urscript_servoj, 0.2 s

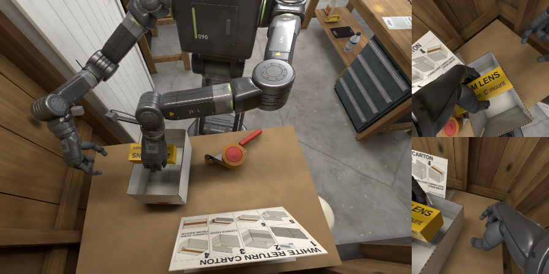R joints 42 42 -19 82 68 -75 9, 562 -297 251, -7 40 -91, 98 17 0, 34, tips 15 13 124, 15 80 125, 6 44 74, -10 40 66, -21 39 60. L joints 92 0 -95 72 77 -74 91, 494 -131 261, -30 -26 -92, -92 -17 34, 54, tips 15 -14 124, 21 -83 126, 4 -84 125, -12 -84 122, -27 -89 109. Torso joints 389. Base. Camera 694 134 874, -43 -14 -89, -23 97 -4
servoj([0.7392, 0.7300, -0.3379, 1.4322, 1.1926, -1.3012, 0.1568]) # right
rq_move(165) # right
set_thumb([0.015, 0.013, 0.124]) # right
set_index([0.015, 0.080, 0.125]) # right
set_middle([0.006, 0.044, 0.074]) # right
set_ring([-0.010, 0.040, 0.066]) # right
set_little([-0.021, 0.039, 0.060]) # right
servoj([1.5990, -0.0077, -1.6659, 1.2572, 1.3382, -1.2875, 1.5943]) # left
rq_move(111) # left
set_thumb([0.015, -0.014, 0.124]) # left
set_index([0.021, -0.083, 0.126]) # left
set_middle([0.004, -0.084, 0.125]) # left
set_ring([-0.012, -0.084, 0.122]) # left
set_little([-0.027, -0.089, 0.109]) # left
set_torso([0.389])
set_base([0.000, 0.000, 0.0000])

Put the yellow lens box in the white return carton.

servoj([0.7354, 0.7289, -0.3382, 1.4308, 1.1916, -1.2973, 0.1546]) # right
rq_move(166) # right
set_index([0.015, 0.079, 0.125]) # right
set_middle([0.006, 0.044, 0.075]) # right
set_little([-0.021, 0.040, 0.060]) # right
servoj([1.5103, -0.0190, -1.7347, 1.2314, 1.2706, -1.1969, 1.6175]) # left
rq_move(151) # left
set_thumb([0.016, -0.048, 0.116]) # left
set_index([0.021, -0.061, 0.123]) # left
set_middle([0.005, -0.074, 0.124]) # left
set_ring([-0.012, -0.078, 0.122]) # left
set_little([-0.027, -0.089, 0.110]) # left
set_torso([0.391])
set_base([0.000, 0.000, -0.0002])
